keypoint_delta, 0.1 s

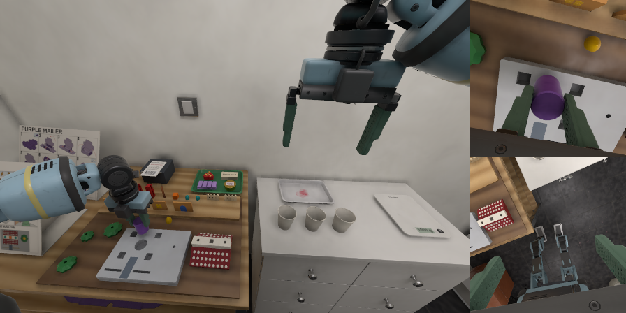R 150 138 259, 0 100 0, 98 0 -21, 110. L -308 486 360, 0 100 1, 100 0 -6, 34. Base. Camera 580, 0 54 84, 100 0 0

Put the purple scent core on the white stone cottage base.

R500500500 L503504470493500499507500498 B500500500
